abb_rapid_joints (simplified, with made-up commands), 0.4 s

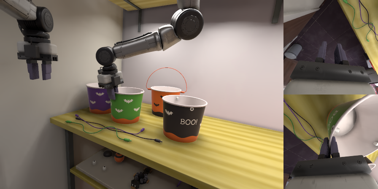R joints 18 17 -86 86 12 -80 43, 246 -50 127, 12 -16 -98, 61 -77 20, 6. L joints -41 -2 -7 121 -7 -80 5, 131 184 216, 0 0 -100, 0 -100 0, 26. Torso joints 698. Base. Camera -407 -73 275, 97 -15 -21, -15 -99 6
T_ROB_R: MoveAbsJ [18.2,17.0,-85.9,86.0,11.5,-79.5,42.8], v10, fine, tool0;
T_ROB_R: g_MoveTo 6.1;
T_ROB_L: MoveAbsJ [-41.4,-2.3,-7.2,121.2,-6.6,-80.2,4.9], v10, fine, tool0;
T_ROB_L: g_MoveTo 26.0;
Set_torso [697.6];
Set_base [0.0,0.0,0.0];

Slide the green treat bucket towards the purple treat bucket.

T_ROB_R: MoveAbsJ [18.2,16.9,-85.9,85.9,11.5,-79.5,42.8], v10, fine, tool0;
T_ROB_R: g_MoveTo 26.1;
Set_base [-0.1,0.0,0.0];
